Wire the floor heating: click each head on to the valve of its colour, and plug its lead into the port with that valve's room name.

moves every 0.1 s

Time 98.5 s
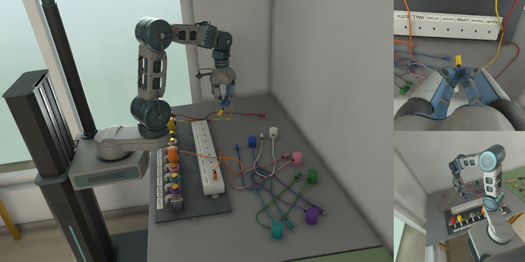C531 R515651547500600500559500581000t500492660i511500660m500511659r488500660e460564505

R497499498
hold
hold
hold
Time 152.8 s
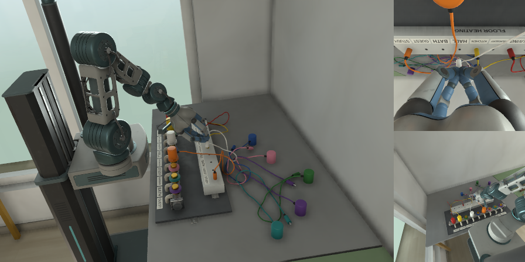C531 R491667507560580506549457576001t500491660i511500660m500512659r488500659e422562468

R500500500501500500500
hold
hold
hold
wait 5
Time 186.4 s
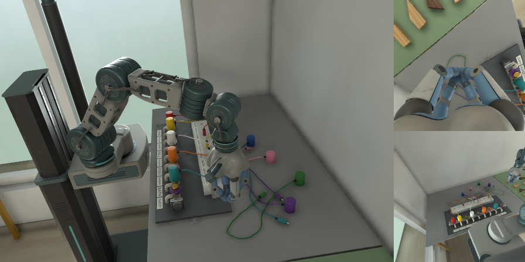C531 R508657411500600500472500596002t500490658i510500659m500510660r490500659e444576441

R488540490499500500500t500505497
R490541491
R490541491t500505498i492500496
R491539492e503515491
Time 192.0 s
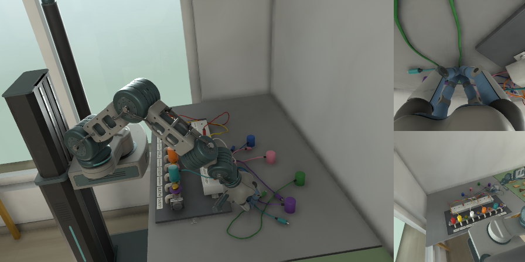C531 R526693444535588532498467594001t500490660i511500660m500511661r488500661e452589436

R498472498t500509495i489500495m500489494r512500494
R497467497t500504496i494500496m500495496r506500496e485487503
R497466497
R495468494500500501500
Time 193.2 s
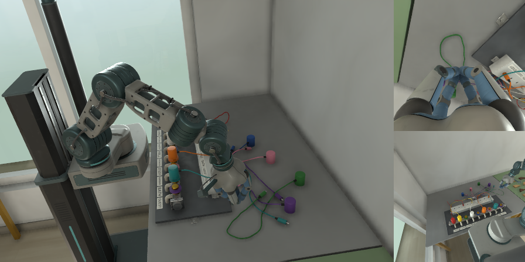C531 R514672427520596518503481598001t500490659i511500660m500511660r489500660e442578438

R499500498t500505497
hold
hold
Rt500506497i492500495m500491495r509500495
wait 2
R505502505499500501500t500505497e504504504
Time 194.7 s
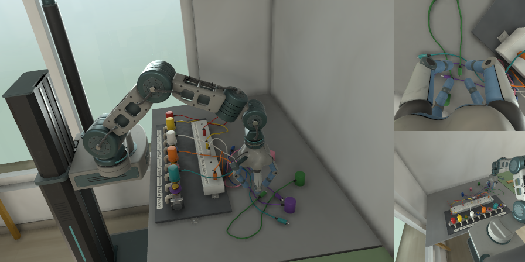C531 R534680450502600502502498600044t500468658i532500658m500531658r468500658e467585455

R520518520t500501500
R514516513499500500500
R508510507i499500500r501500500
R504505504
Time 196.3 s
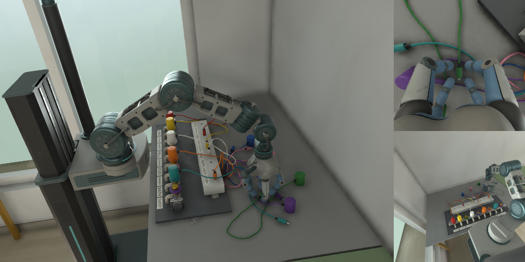C531 R540697457500600500503500600043t500469658i530500657m500531658r470500658e478595459

hold
hold
hold
Rt500506500i495500500m500495500r505500500
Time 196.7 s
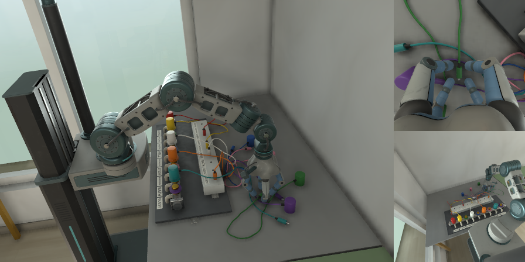C531 R540697457500600500503500600043t500469658i530500657m500531658r470500658e478595459

hold
Rt500506500i495500500m500495500r506500500
Rt500506500i500500499m500494500r506500500
Rt500506500m500495500r505500500
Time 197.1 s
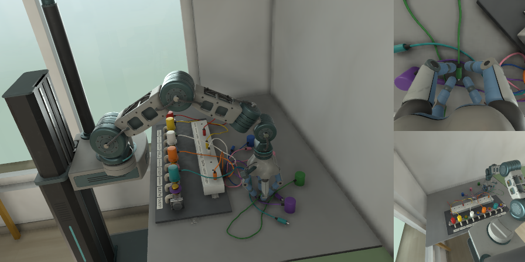C531 R540697457499600500503500600028t500477658i529500657m500524658r477500658e478595459

Rt500506500m500495500r506500500
Rt500506500i500500501m500494500r506500500
Rt500506500i501500501m500494500r506500500
Rt500506500m500499500r501500500
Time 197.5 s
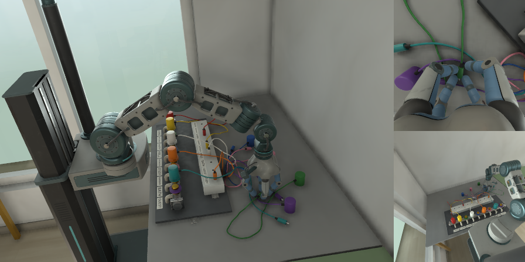C531 R540697457500600500503500600017t500484658i530500657m500520659r482500658e478595459

Rt500503498i497500499m500495498r504500498
Rt500506497i491500498m500489496r510500496
Rt500507496i488500496m500486494r512500494
hold
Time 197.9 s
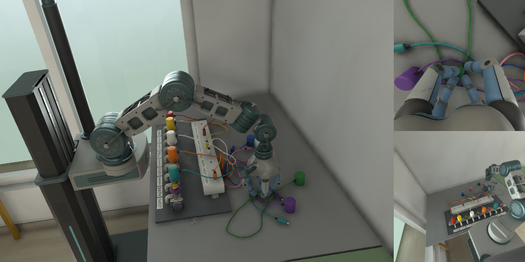C531 R540697457500600500503500600011t500488656i528500657m500518658r484500657e478595459

Rt500504498i490500497r510500496
Rr510500496
hold
hold
hold
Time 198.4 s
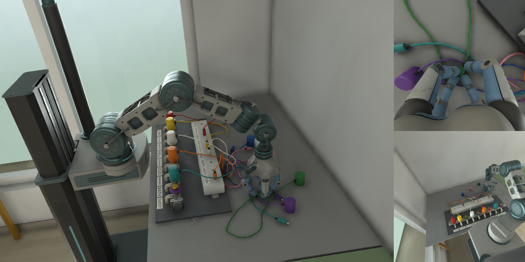C531 R540697457500600500503500600010t500488656i528500657m500518658r484500658e478595459

R501501500
R501499500
R500494500
R499489499i492500497m500491496r508500496
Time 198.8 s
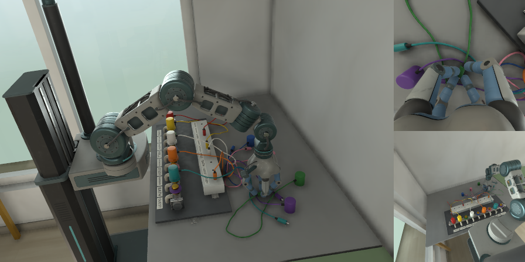C531 R540695457500600500503500600010t500489656i528500657m500518658r484500658e478595459

R497486495t500502499i494500498m500492497r507500497
R494485491
R490485486500497500500
R486489481500492500500m500492496
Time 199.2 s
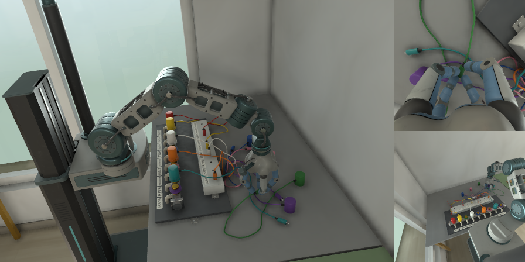C531 R537689452500600500500500600010t500488656i528500657m500518658r484500658e474591457

R484494477500488500500
R482498474500484501500
R480499472500482501500t500503499i492500497m500491496r509500496
R479500471500482500500t500504498i491500496m500490495r510500495
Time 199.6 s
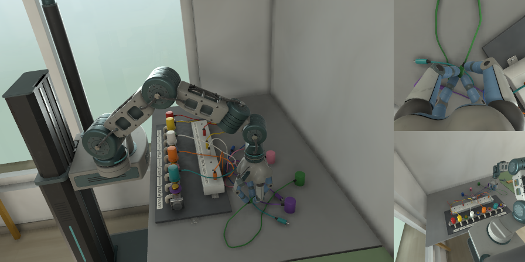C531 R529688441500600500477500597010t500489656i528500657m500518658r484500658e468588452

R481502472500483500500
R482504475500484500500
R484508478499486500500e488503490
R486511480499489500500i491500497e491505491
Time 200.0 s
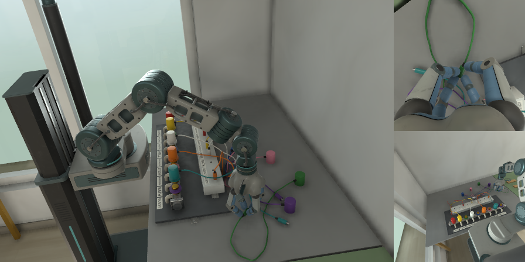C531 R522691430500600499456501590010t500489656i528500657m500518658r484500658e463588446

R488512484500492500500e495506491
R492513488500494500500t500503499i492500498m500491496r509500496
R495512492500496500500t500502500i494500498m500492497r507500497
R497509496t500502499
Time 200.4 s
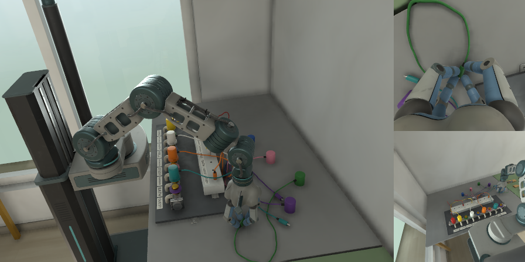C531 R519696426500600500448500586010t500489657i528500658m500518658r484500658e462591443

R500506499
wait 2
Rt500502499i495500498m500494497r506500497
Rt500501500i498500499m500498499r502500499
Rt500499500i501500500m500501500r499500500
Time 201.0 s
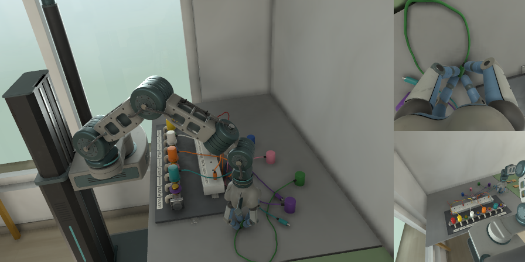C531 R519697425500600500449500586011t500488656i528500657m500518658r484500658e462591443

Rt500497500i503500500m500503500r497500500
Rt500495500i505500500m500505500r495500500
Rt500478500i517500500m500517499r481500499
Rt500478501i520500500m500518499r481500500
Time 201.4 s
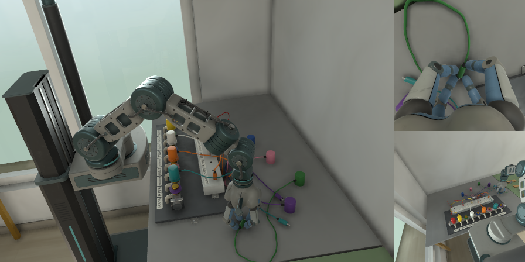C531 R519697426500600500449500586025t500480657i535500658m500525658r477500658e462591443

Ri511500500m500513499r486500500
Ri500500499m500505500r494500500
Ri492500500m500501500
Ri490500500
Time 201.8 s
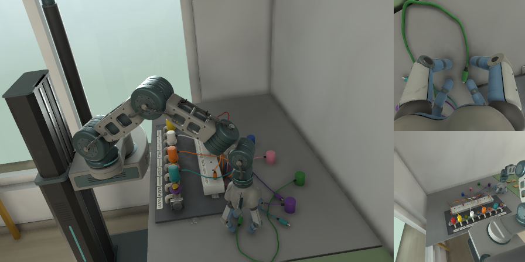C531 R519697426500600500449500586054t500464657i543500657m500537658r464500658e462591443

Ri493500500
hold
hold
R500497500
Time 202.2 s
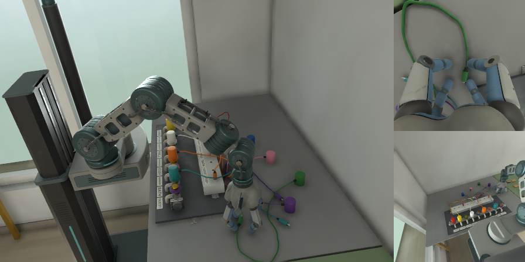C531 R519697426500600500449500586054t500464657i537500657m500537658r463500658e462591443

R500490501500501500500
R502481501500505500500
R506470502500513500500
R510461503500523500500
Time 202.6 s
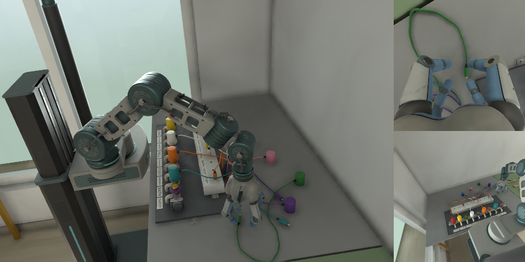C531 R520689426500600500457501590054t500464657i537500657m500537658r463500658e460588444

R514456504500533500500
R517454505500540500500
R518455505500543500500e504493506
R518459505500544500500
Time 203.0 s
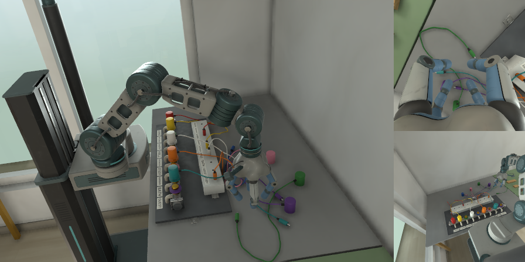C531 R527670428501600499510501599054t500464657i537500657m500537658r463500658e460582447

R515469505501544500500
R514478504501544500500
R511489503500544501500
R509496503500545500500
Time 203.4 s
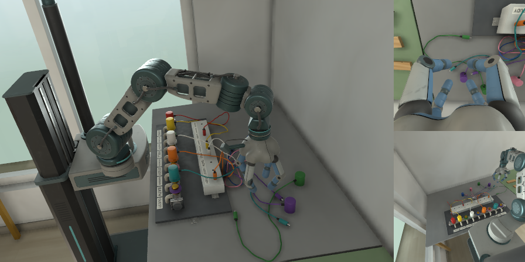C531 R533660430500600500568500573054t500464657i537500657m500537658r463500658e464581449

R508500503500545500500
R508500502500545500500e506504501
R508500502500544500500
R508500502500544500500
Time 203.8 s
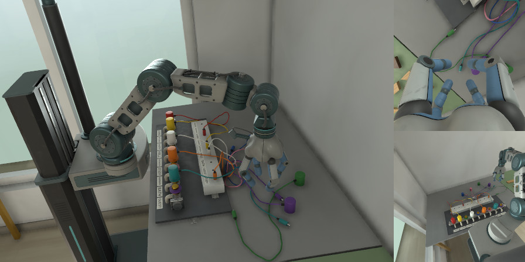C531 R536660431500600499599500516054t500464657i537500657m500537658r463500658e467582450

R509500502500544499500
R509500503500545499500
R508500503500545500500
R508500502500544500500
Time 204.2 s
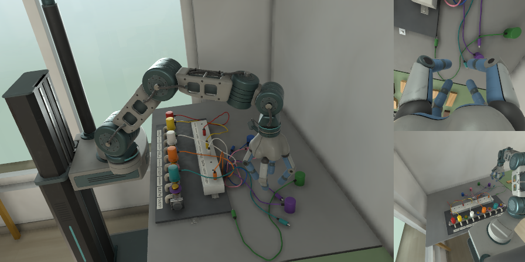C531 R539660432500600500588500453054t500464657i537500657m500537658r463500658e471582451

R508500502500544500500e507503501
R508501502500545499500e506503501
R510504503500545499500e509504502
R512506504500544500500e512505503
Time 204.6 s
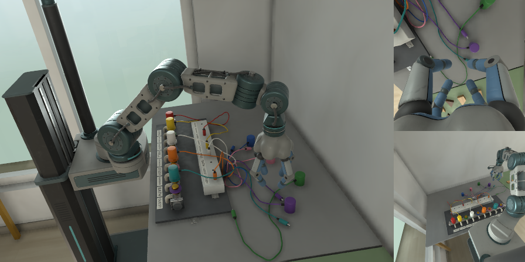C531 R543661433500600500541500409054t500464657i537500657m500537658r463500658e475583452

R515509505500544500500e514507504
R516513505500544500500e516509504
R517515505500545499500e517509504
R517516505500545499500e517510504
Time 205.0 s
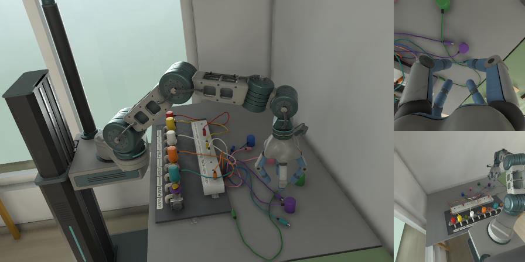C531 R550666435500600500477500403054t500464657i537500657m500537658r463500658e481587454

R517515505500544500500e517512505
R517516505500542500500e517513505
R515518504499536500500e515512505
R511519503499528500500e511511504
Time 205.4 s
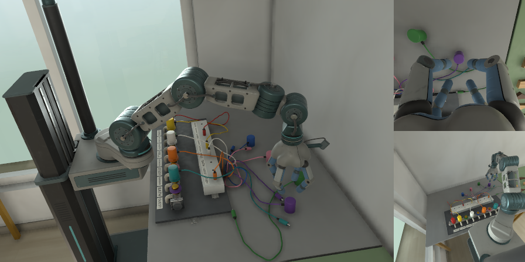C531 R557673438499600500426500433054t500464657i537500657m500537658r463500658e489593456

R506516502500517499500
R503513501500507499500
R500507500500502500500
R500502500
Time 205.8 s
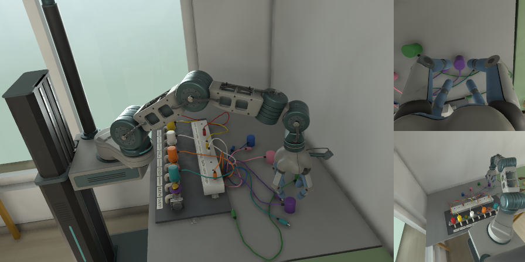C531 R558678438500600500416500446054t500464657i537500657m500537658r463500658e491595456

hold
hold
hold
R500504500
R500509500
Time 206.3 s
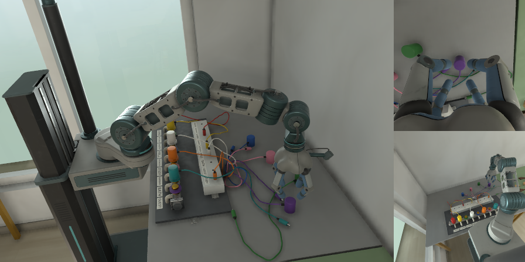C531 R559679438500600500416500445054t500464657i537500657m500537658r463500658e491595456

R500516499
R500522499500500499500
R501524500
R501522500
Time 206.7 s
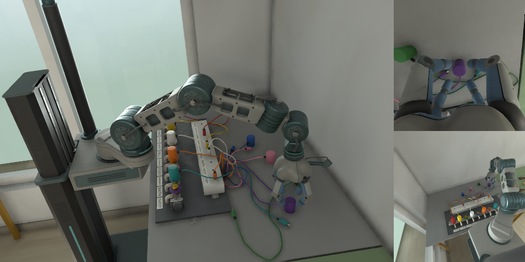C531 R559687438500600500416500445054t500464657i537500657m500537658r463500658e493598455

R500517500
R500511500
R500505500
hold
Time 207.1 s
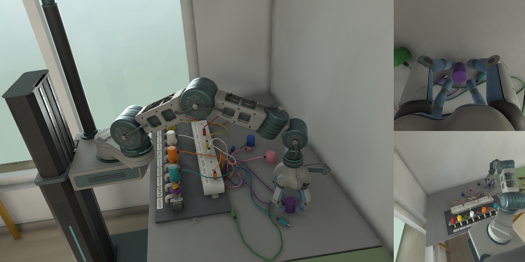C531 R559692438501600500416501445054t500464657i537500657m500537658r463500658e494600455

hold
Rt500505500i495500500m500494500r506500500
hold
Rt500505500i495500500m500494500r506500500
Rt500505500i495500500m500494500r506500500
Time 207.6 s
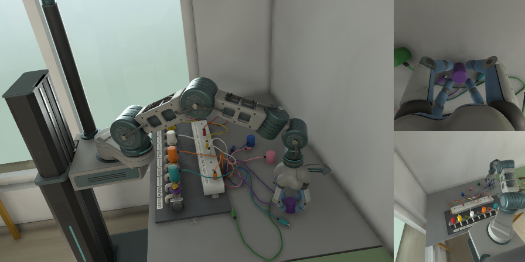C531 R559692438501600500416501445044t500469657i532500657m500532658r469500658e494600455

Rt500505500i495500500m500494500r506500500
Rt500505500i495500500m500494500r506500500
Rt500505500i495500500m500494500r506500500
Rt500505500i495500500m500494500r506500500
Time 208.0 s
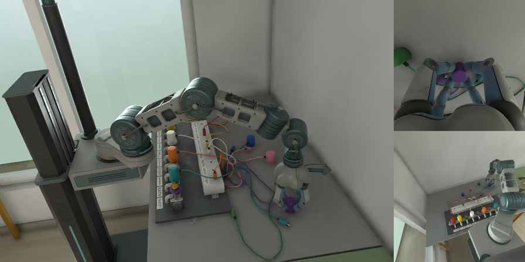C531 R559692438501600500416501445033t500474658i527500657m500526658r475500658e494600455

Rt500500499i498500500m500499500r501500500
Rt500513494i481500491m500480490r520500490
Rt500525485i464500477m500462475r537500475
Rt500533478i453500463m500452461r548500461
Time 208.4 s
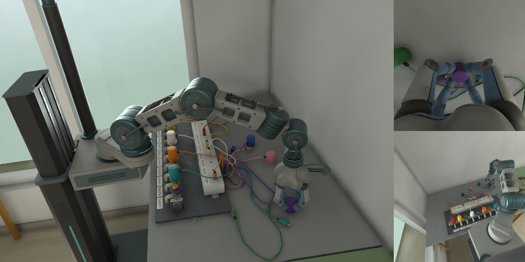C531 R559692438501600500416501445028t500476657i525500657m500524658r477500657e494600455

Rt500532479i454500464m500453462r547500462
Rt500531480i455500465r546500463
Rt500527485i460500472m500458470r541500470
Rt500522489i466500479m500464477r535500477
R500499500
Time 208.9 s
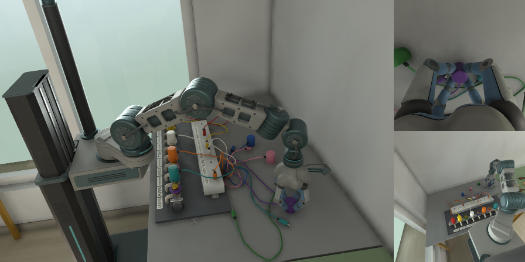C531 R559692438501600500416501445028t500477656i524500657m500523657r477500657e494600455

R500496500t500522488
R499490500
R498478500500499500500
R495466501500497500500
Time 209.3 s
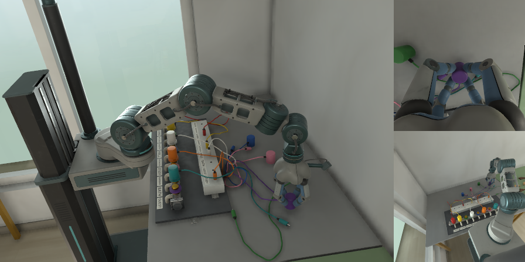C531 R558686438501600500417501444028t500477656i524500657m500523657r477500657e492598455

R488454503500491500500t500525486i462500474m500460472r539500472e482476501
R480448505500486501500t500528483i458500470m500456467r543500468e474471502
R472447505500479501500t500531481i455500465m500453462r546500463e468468502
R467452507500473500500
